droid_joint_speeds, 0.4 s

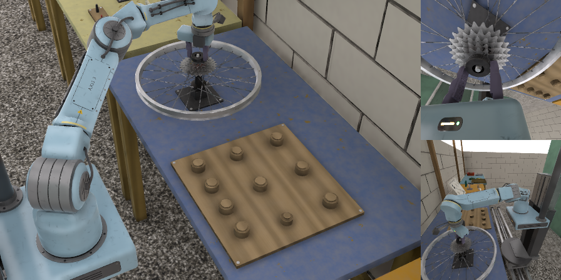R joints -57 70 -64 51 28 100 121, 613 410 967, 2 1 -100, 66 -75 1, 41. Torso joints 536. Base. Camera -16 -909 1949, 33 66 -67, 89 -45 -1

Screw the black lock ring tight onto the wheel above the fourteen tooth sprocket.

[-0.20, 0.15, -0.52, 0.23, 0.29, 0.27, 1.58, 0.56, 0.000, 0.000, 0.000, 0.000]
